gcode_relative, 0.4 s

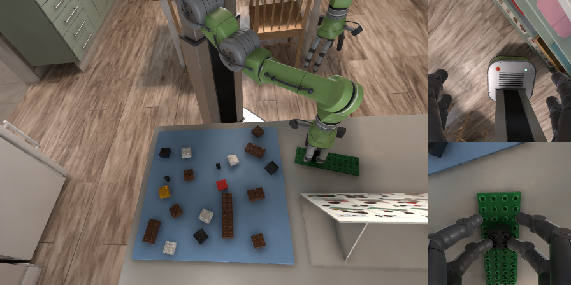R 560 -193 901, -1 0 -100, -49 87 1, 40, tips 18 -28 146, 18 28 147, -18 17 145, -18 -18 145. L 370 118 987, 0 0 -100, 0 -100 0, 126, tips 18 74 147, 18 -74 147, -18 -74 147, -18 74 147. Base. Camera 682 -622 1565, -48 30 -83, 68 72 -13

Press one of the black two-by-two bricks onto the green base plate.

T1 G91 G1 X-1.0 Y0.6 Z-15.6 A-0.6 B0.9 C0.1 S41.0
T2 G91 G1 X-0.7 Y0.2 Z0.3
